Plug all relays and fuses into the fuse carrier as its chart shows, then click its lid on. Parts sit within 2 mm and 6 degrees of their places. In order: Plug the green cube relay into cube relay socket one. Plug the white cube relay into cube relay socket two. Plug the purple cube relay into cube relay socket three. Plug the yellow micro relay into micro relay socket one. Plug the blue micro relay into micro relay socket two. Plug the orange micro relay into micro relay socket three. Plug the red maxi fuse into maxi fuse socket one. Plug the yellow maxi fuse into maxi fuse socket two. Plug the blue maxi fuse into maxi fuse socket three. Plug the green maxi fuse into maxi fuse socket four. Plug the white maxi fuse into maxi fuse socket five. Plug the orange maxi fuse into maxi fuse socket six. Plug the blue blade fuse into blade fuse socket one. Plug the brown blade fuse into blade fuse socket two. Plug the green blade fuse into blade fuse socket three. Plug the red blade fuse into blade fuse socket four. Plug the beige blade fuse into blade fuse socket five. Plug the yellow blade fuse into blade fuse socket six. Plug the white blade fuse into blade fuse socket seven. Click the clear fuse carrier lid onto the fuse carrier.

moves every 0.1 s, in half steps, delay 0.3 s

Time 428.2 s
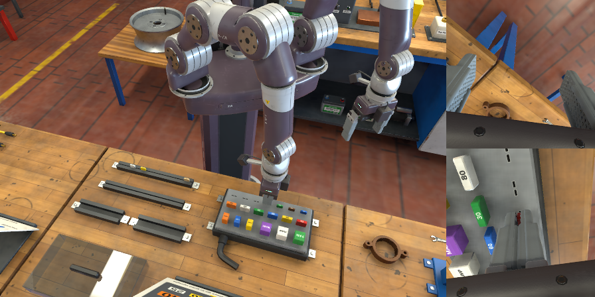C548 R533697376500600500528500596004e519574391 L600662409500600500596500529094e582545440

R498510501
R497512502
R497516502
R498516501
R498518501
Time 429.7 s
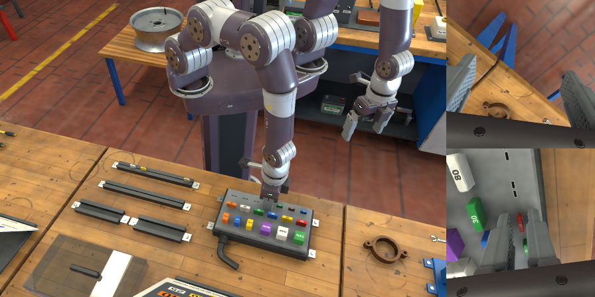C548 R534700375500600500529500596018e520576390 L600662409500600500596500529094e582545440

R492478502
R475474512
R451478523500500500507
R426486532
R411496538500500500507
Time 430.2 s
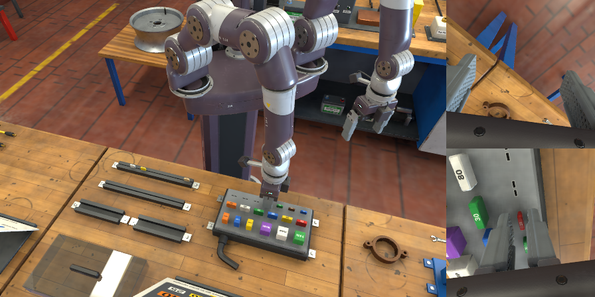C548 R533697375500600500528500596018e519574391 L600662409500600500596500529094e582545440

R404502542e450494496 Le502500499
R402504543
R402504543
R402504543
R402506543
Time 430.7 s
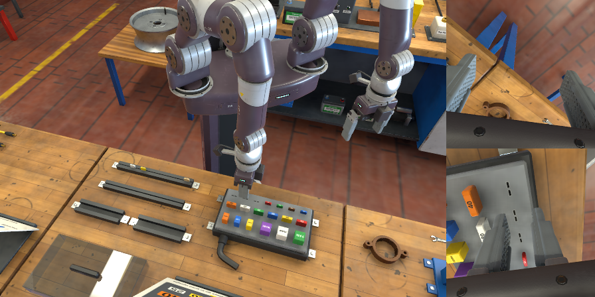C548 R514695383500600499528500596027e508569390 L600661409500600500596500529094e582544440

R405506543
R410506540
R417504537
R431504532
R446502526
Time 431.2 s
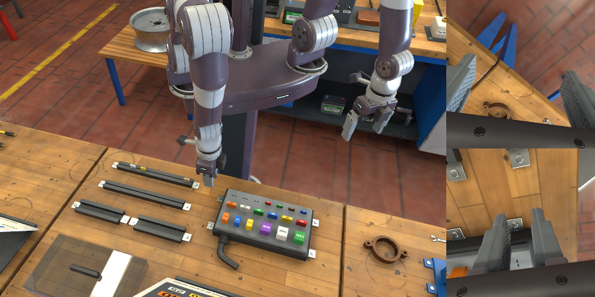C548 R488696394501600500528500596027e489571386 L600662409500600500596500529094e582545440

R464502518
R478502510
hold
R497498502
hold
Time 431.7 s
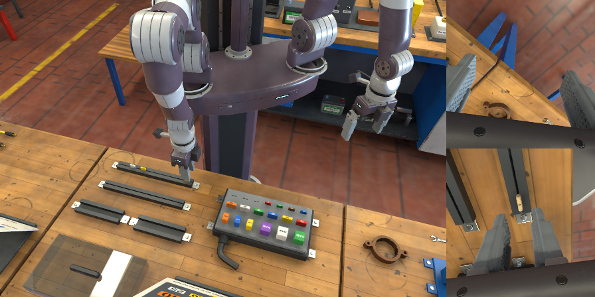C548 R471697401501600500528500596027e468573385 L600661409500600500596500529094e582545440

hold
R500510500500500500497
R500522500500500500492
R500532500
R499536503
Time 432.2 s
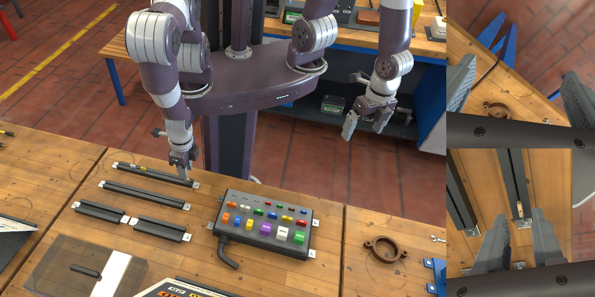C548 R470698401500600500528500596027e467573385 L600661409500600500596500529094e582545440

R499528503
R501516502
R501506502
hold
hold
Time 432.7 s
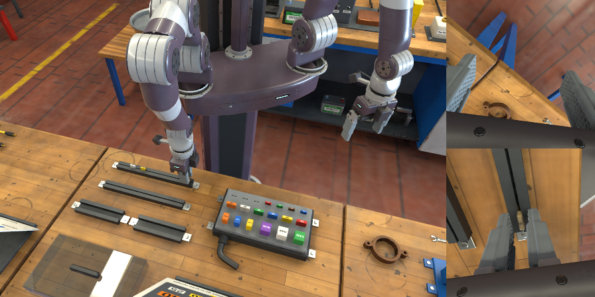C548 R470706401500600500528500596019e466583381 L600661409500600500596500529094e582544440

R498500501500500500482
hold
hold
R501498502
R501496502
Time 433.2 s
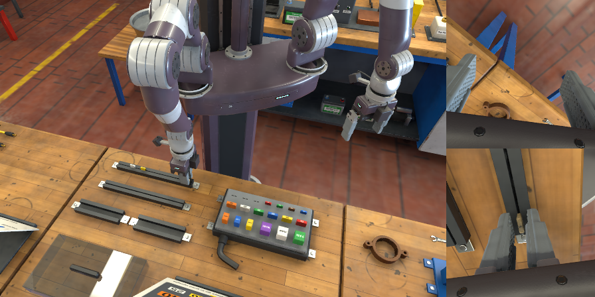C548 R470707401500600500528500596005e466584381 L600661409500600500596500529094e582545440

R501488502
R501476502
R503456498
R511442496
R530446488
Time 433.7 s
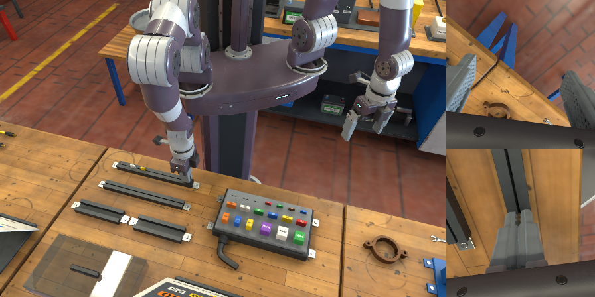C548 R470705401500600500528500596004e466583381 L600661409500600500596500529094e582545440

R548456480
R569472471
R584486465
R591496459
R596502458
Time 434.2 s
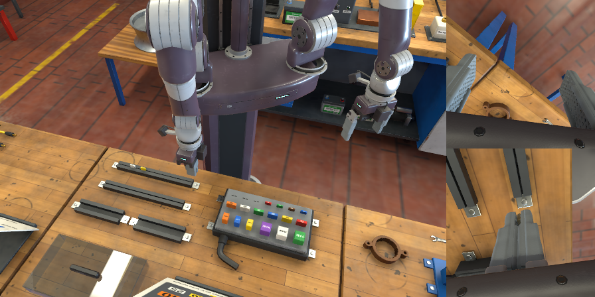C548 R478692398499600500529501596004e476568387 L600661409500600500596500529094e582545440

R596506458
R595508457e569512501
R590510460e567514486 Le502496495
R583510461
R569510468
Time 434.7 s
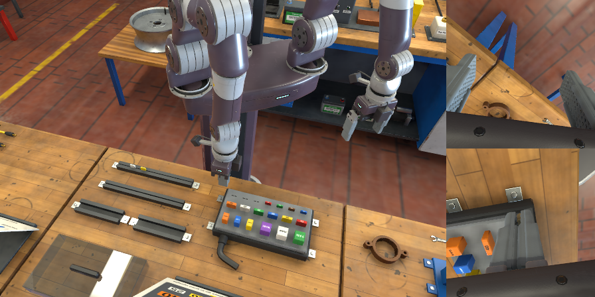C548 R503692387499600500528500596004e499566391 L600662409500600500596500529094e582544440

R555508476
R537504484
R520502491
R509500495
hold
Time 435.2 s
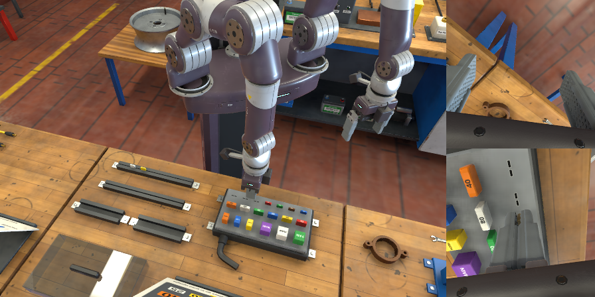C548 R523695379500600500528500596004e514570390 L600662409500600500596500529094e582544440

hold
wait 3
R497500504
hold
hold
hold
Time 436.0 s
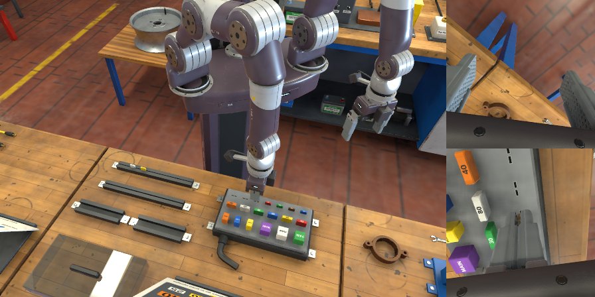C548 R524695378500600500528500596004e514570390 L600662409500600500596500529094e582544440

R498500501
R500504500
R503508501
R504508500
R504508500
R504508500
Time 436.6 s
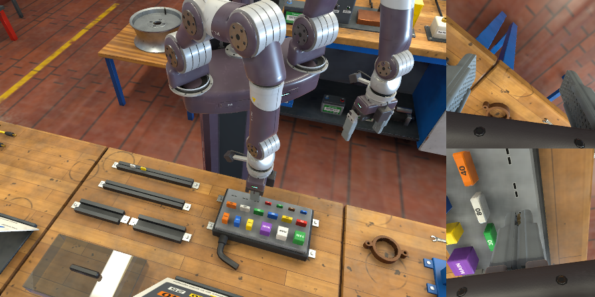C548 R524696378500600500528500596004e514571389 L600662409500600500596500529094e582544440

R500508500
R497508502
R497510502
R497512502
R497512502
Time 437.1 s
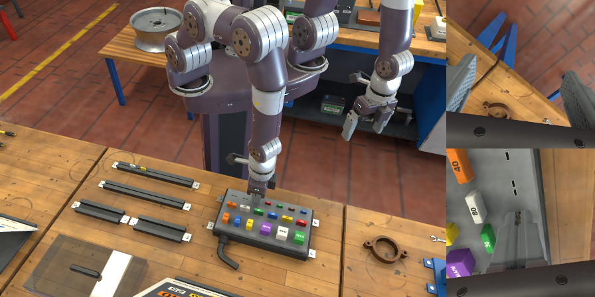C548 R525698378500600500528500596004e516573389 L600662409500600500596500529094e582544440

R497514502
R498514501
hold
hold
R498504501
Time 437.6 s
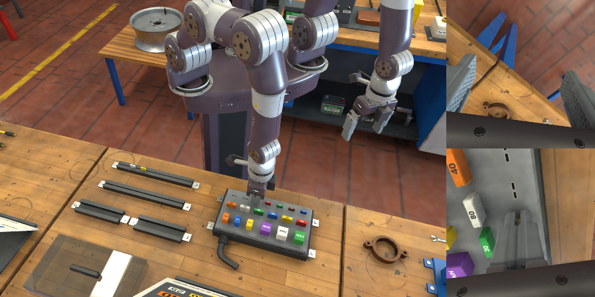C548 R525700378500600500528500596004e516575388 L600662409500600500596500529094e582544439

R498500501500500500514
hold
hold
R497496504
hold
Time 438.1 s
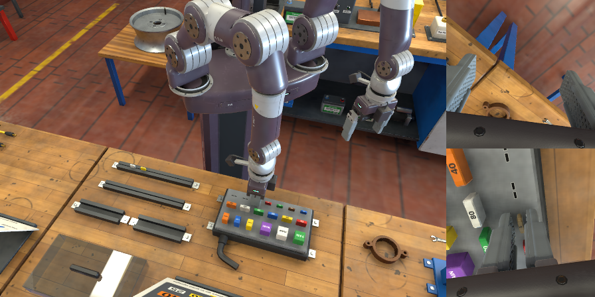C548 R525700378500600500529500596018e516575388 L600662409500600500596500529094e582544439

R495488503
R490478503
R468474513500500500503
R443476525500500500508
R420486533
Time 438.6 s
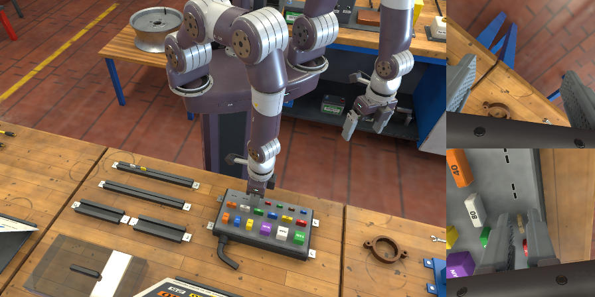C548 R525698378500600500528500596018e516574388 L600662409500600500596500529094e582544440

R404494537e447490479 Le498500501
R397500541
R395502542
R395504542
R395504542
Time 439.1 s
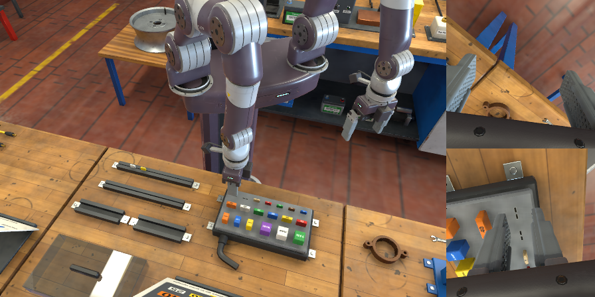C548 R506694385501600500528500596026e506568387 L600661409500600500596500529094e582544440

R393504543
R393504543
R396504544
R396504544
R397504541
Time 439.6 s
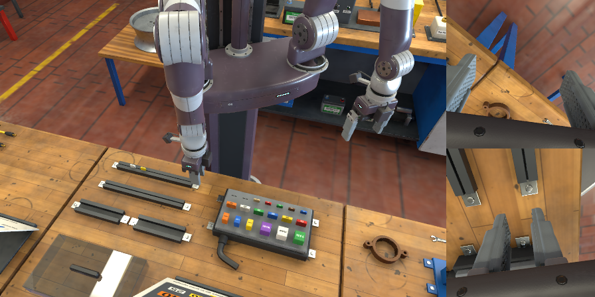C548 R478696395501600500528500596026e480571380 L600662409500600500596500529094e582544440

R397504541
R400502542
R408502537
R423502531
R440502524
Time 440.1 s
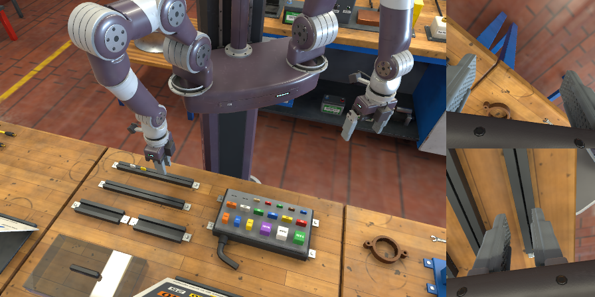C548 R450697406501600499528500596026e441573391 L600661409500600500596500529094e582544440

R459502516
R475500509
R489500504
hold
hold
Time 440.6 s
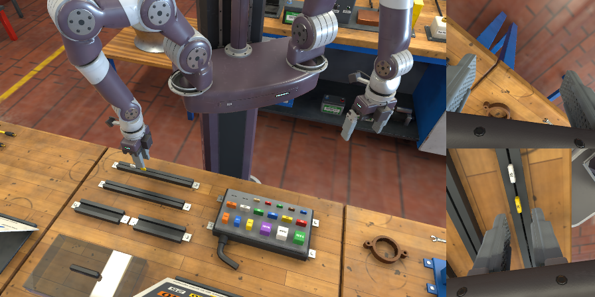C548 R433697413501600499528500596026e424572408 L600661409500600500596500529094e582544440

R500498500
R500500500500500500497
R500510500
R500520500500500500495
R500530500
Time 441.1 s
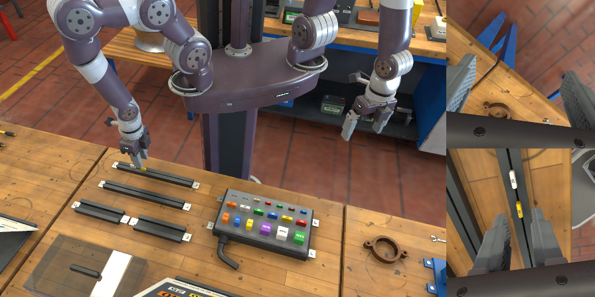C548 R432698413500600500528500596025e424572408 L600661409500600500596500529094e582544440

R502534499
R503528501
R501518502
hold
hold
